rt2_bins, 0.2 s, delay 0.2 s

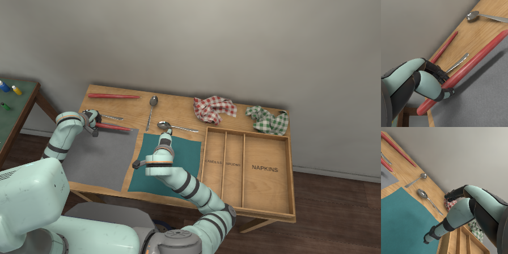R 399 -138 163, 18 0 -98, 98 0 18, 81, tips 13 -10 103, 18 89 104, 3 90 105. L 502 183 52, 0 0 -100, -100 1 0, 14, tips 13 -26 104, 18 -52 105, 4 -54 105. Base. Camera 56 -245 985, 47 3 -88, 13 -99 3

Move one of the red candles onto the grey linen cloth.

0 128 128 128 128 128 128 0 128 128 128 128 128 128 128 128 128 117 128 125 128 127 127 254 128 128 128 128 128 128 128 128 128 128 128 128
